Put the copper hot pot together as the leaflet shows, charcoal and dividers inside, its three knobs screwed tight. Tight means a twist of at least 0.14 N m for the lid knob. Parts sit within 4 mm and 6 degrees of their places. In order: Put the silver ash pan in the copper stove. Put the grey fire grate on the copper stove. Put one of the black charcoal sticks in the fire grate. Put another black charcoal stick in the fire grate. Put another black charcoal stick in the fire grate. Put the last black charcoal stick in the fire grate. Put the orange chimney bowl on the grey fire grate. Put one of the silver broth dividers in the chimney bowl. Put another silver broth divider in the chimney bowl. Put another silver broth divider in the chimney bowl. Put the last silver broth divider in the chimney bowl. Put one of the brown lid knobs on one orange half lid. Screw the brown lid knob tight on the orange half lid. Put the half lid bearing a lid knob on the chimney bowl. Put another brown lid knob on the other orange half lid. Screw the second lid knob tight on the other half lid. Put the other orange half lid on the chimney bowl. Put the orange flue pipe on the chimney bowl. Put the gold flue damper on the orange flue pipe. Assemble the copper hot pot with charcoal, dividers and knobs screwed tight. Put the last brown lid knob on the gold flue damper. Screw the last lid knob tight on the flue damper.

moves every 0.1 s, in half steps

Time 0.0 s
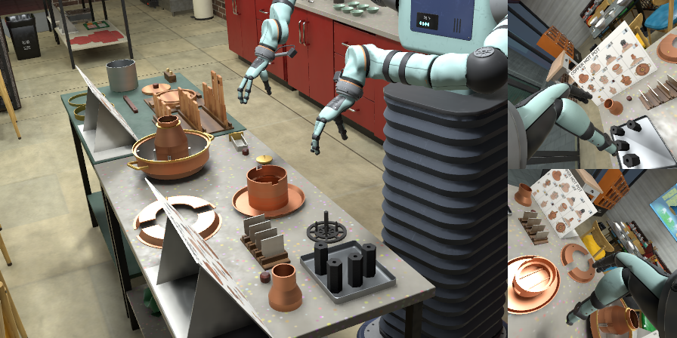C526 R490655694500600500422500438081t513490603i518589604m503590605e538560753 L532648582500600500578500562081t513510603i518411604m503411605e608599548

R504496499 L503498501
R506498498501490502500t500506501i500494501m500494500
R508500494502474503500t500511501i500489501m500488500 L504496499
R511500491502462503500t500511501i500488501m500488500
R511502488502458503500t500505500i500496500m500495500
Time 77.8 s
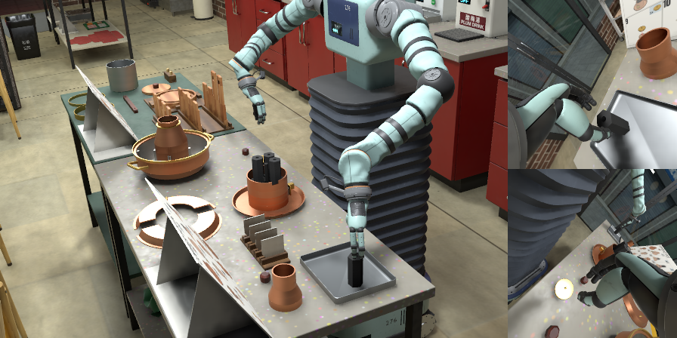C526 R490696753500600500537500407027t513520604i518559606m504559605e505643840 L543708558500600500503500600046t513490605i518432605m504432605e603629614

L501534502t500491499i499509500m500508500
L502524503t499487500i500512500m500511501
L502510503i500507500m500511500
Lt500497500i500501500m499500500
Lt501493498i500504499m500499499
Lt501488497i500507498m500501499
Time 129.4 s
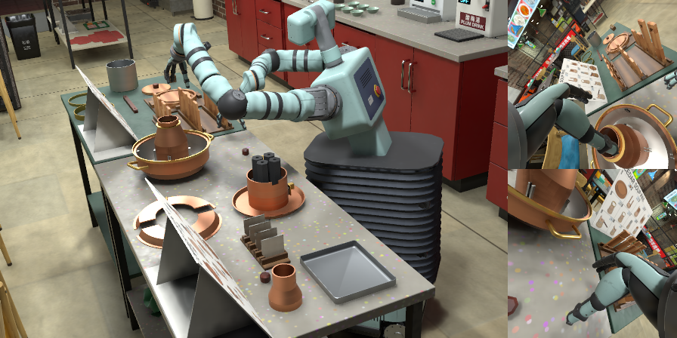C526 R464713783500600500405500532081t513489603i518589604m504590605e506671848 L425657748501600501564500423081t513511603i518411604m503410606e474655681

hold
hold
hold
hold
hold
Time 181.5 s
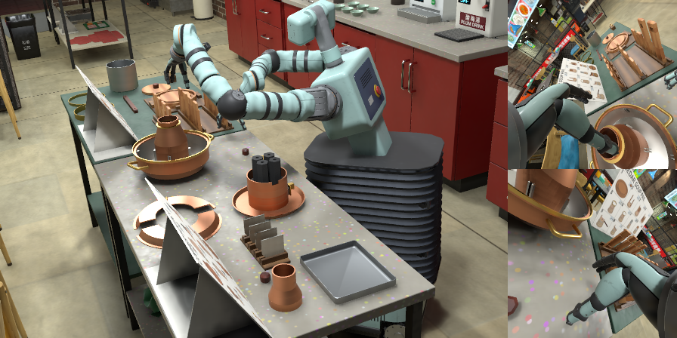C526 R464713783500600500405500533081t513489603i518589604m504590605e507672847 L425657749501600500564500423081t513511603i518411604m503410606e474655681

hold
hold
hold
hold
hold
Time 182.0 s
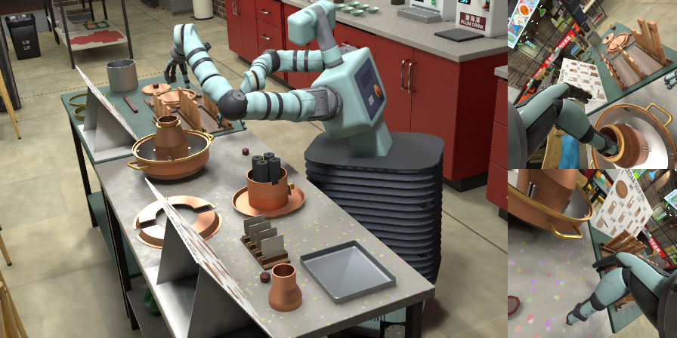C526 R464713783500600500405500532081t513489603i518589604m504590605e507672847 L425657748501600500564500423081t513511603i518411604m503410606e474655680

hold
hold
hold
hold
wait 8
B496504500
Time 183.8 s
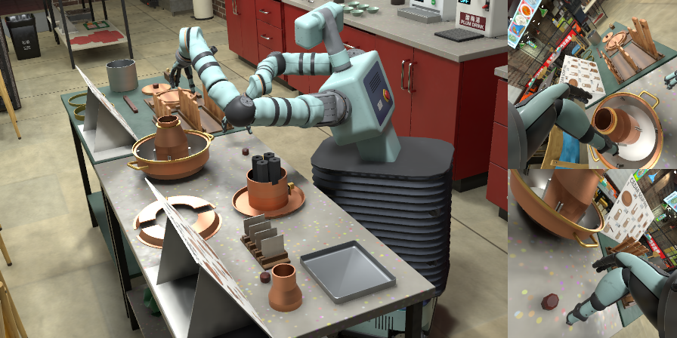C526 R469712769500600500405500532081t513489603i518589604m504590605e511671833 L431657734500600501565501424081t513511603i518411604m503410606e479655666

hold
hold
hold
hold
hold
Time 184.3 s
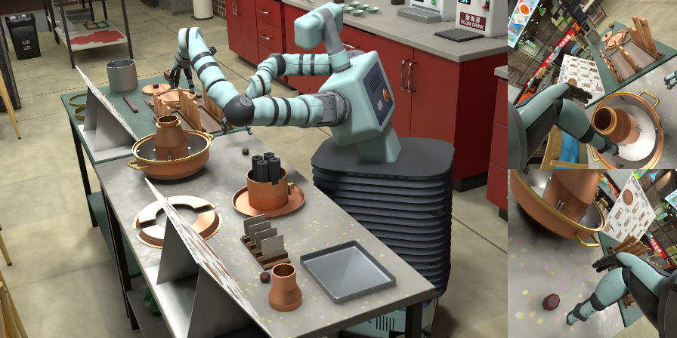C526 R469713768500600500405500532081t513489603i518589604m504590605e512671833 L430657734501600500565500424081t513511603i518411604m503410606e479655666

hold
hold
hold
hold
hold
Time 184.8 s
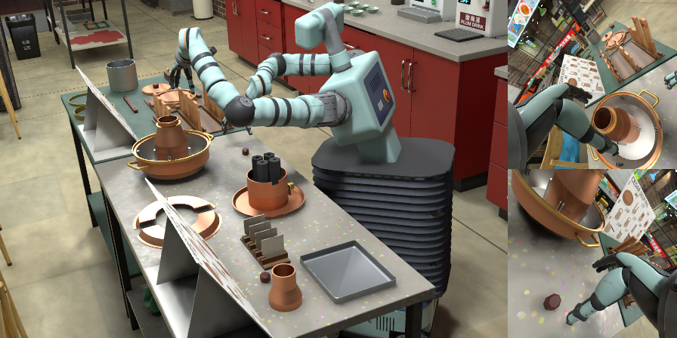C526 R469713768500600500405500532081t513489603i518589604m504590605e512672833 L430657734501600500565500424081t513511603i518411604m503410606e479655666

hold
hold
B501499500
B508492500
B517482500
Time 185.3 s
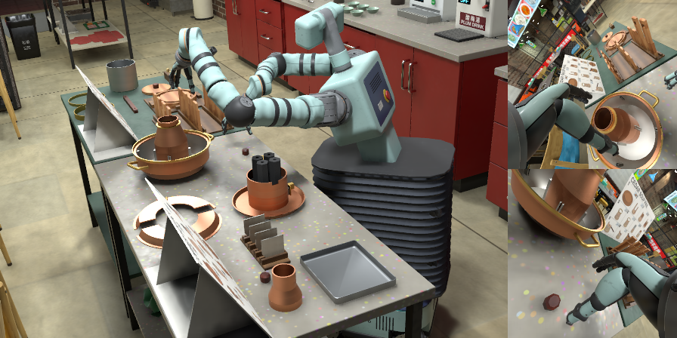C526 R469713769500600500405500532081t513489603i518589604m504590605e511672835 L430657734500600501565501424081t513511603i518411604m503410606e478655668

B524475499
B523476499
B516484500
hold
hold
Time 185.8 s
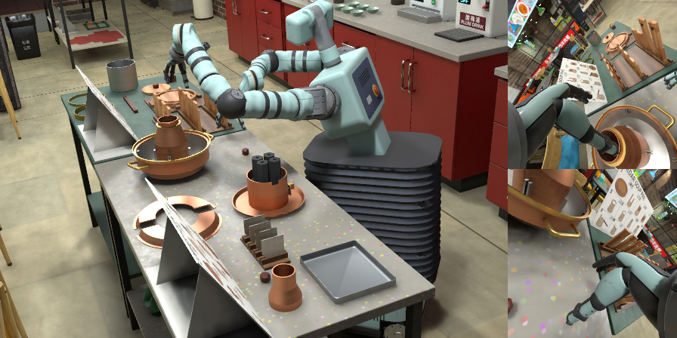C526 R463713784500600499405501532081t513489603i518589604m504590605e506671847 L424657750501600500564499424081t513511603i518411604m503410606e474655680

hold
hold
hold
hold
hold
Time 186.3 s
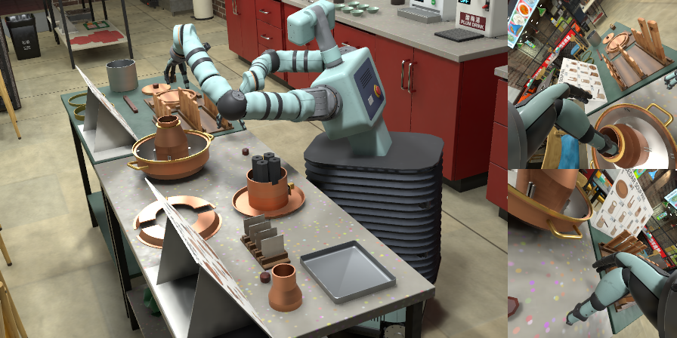C526 R464713783500600500405500532081t513489603i518589604m504590605e506672847 L425657748501600500564500423081t513511603i518411604m503410606e473655680

hold
L504496499
hold
hold
L503496501
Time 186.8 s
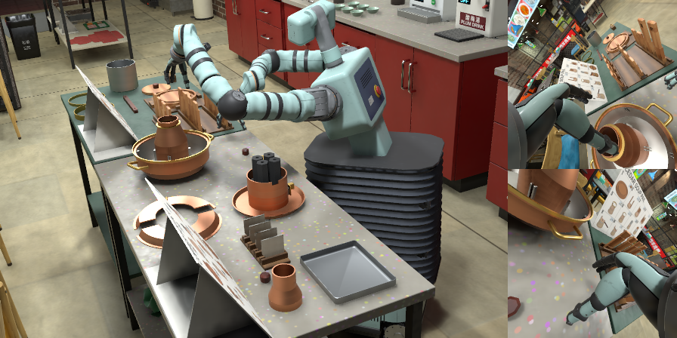C526 R464713782500600500405500532081t513489603i518589604m504590605e506672847 L425657748501600500564500424081t513511603i518411604m503410606e473655680

hold
hold
hold
hold
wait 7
B498503500
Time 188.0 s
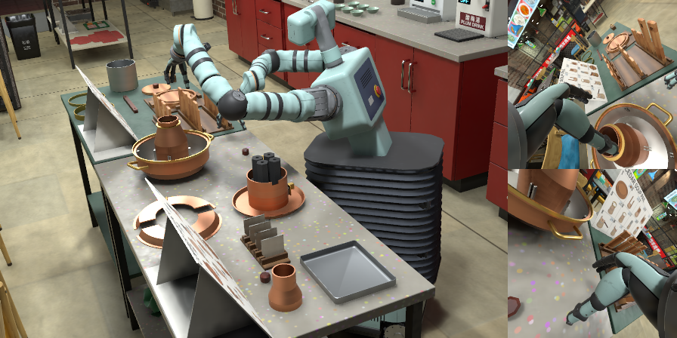C526 R464713782500600500405500532081t513489603i518589604m504590605e506672847 L425657748501600501564500424081t513511603i518411604m503410606e474655680

B490511501
B480520501
B476525501
B479523501
B488513501
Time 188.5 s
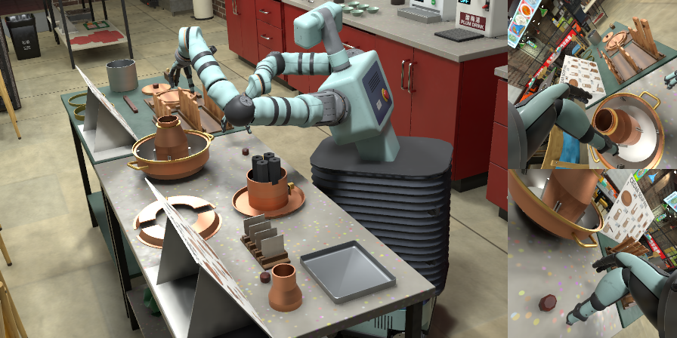C526 R469712770500600500405500532081t513489603i518589604m504590605e511671834 L430657735500600501565501424081t513511603i518411604m503410606e479655666

hold
hold
hold
hold
hold
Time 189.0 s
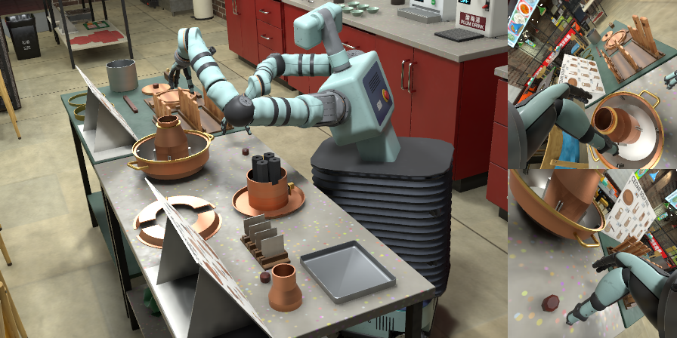C526 R469713768500600500405500532081t513489603i518589604m504590605e511671833 L430657734501600500565500424081t513511603i518411604m503410606e479655666

hold
L502498506
hold
hold
hold
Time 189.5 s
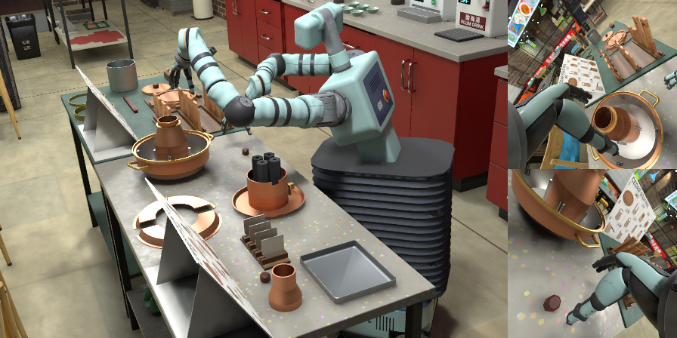C526 R469713768500600500405500532081t513489603i518589604m504590605e511672833 L430657733501600500565500424081t513511603i518411604m503410606e479655666

hold
hold
hold
B505495499
B515485498
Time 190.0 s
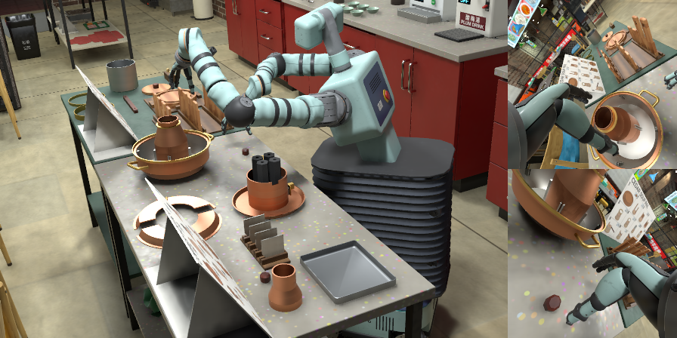C526 R469713768500600500405500532081t513489603i518589604m504590605e511672834 L430657733501600501565500424081t513511603i518411604m503410606e479655667

B523476498
B525474497
B521479497
hold
hold
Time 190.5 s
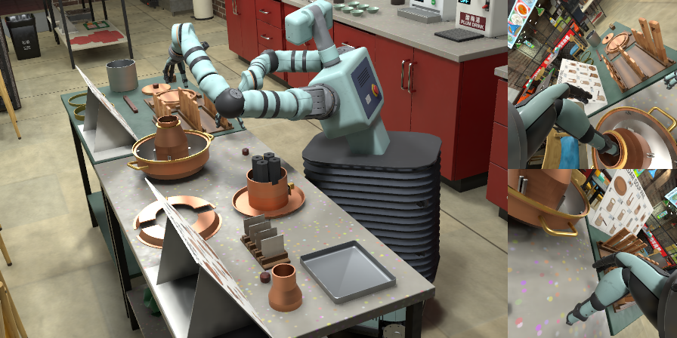C526 R462714786500600499406501533081t513489603i518589604m504590605e506671848 L423658752501600499564499423081t513511603i518411604m503410606e473655681

hold
hold
hold
hold
hold
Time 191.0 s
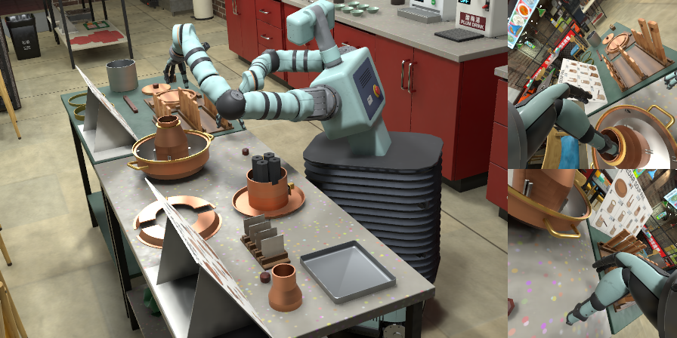C526 R463713784500600500406500533081t513489603i518589604m504590605e506672848 L424657750501600500564500423081t513511603i518411604m503410606e472655682

hold
hold
hold
hold
hold
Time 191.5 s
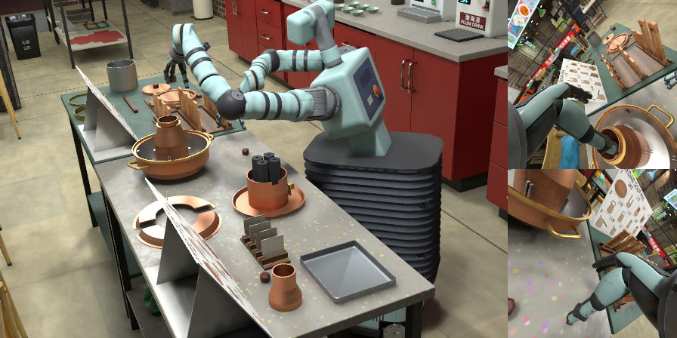C526 R463713784500600500406500533081t513489603i518589604m504590605e506672848 L424657749501600501564500423081t513511603i518411604m503410606e473655681

hold
hold
hold
hold
hold
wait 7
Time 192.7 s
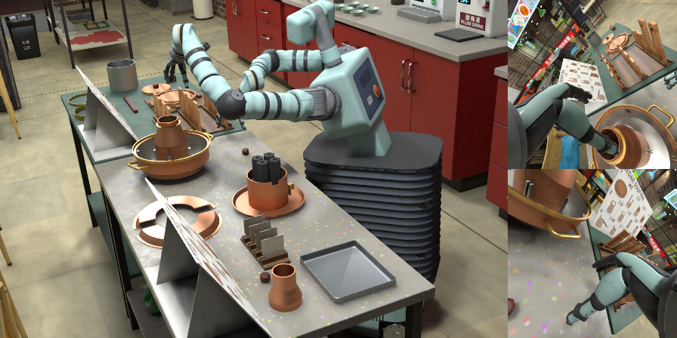C526 R463713784500600500406500533081t513489603i518589604m504590605e506672848 L424657749501600501564500423081t513511603i518411604m503410606e473655681

B497503500
B488511500
B478520500
B473525501
B475522501
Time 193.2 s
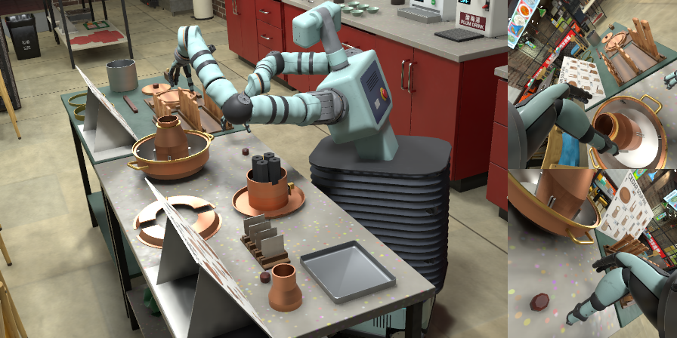C526 R469713771500600500405500533081t513489603i518589604m504590605e510671838 L430657736500600501564501423081t513511603i518411604m503410606e478655670

B485513500
hold
hold
hold
hold
